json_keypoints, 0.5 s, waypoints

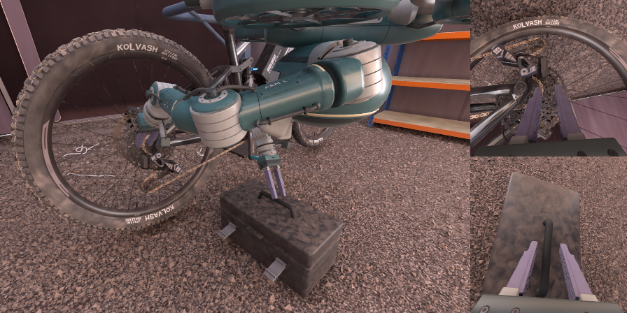R 92 -39 235, -25 55 -80, 68 69 26, 38. L 516 -14 430, 54 -47 -69, 73 68 10, 22. Camera 197 624 675, 6 -91 -41, -100 -6 -1
{"right": {"points": [122.7, -105.0, 330.3, 72.6, -59.3, 227.2, 111.8, -19.5, 241.9]}, "left": {"points": [450.7, 42.3, 513.1, 531.0, -0.1, 432.0, 500.5, -28.7, 427.6]}}

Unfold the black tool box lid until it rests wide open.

{"right": {"points": [122.0, -92.9, 296.0, 73.2, -44.5, 194.1, 109.0, -8.4, 207.7]}, "left": {"points": [450.3, 43.4, 512.7, 530.5, 1.0, 431.4, 500.0, -27.6, 427.1]}}
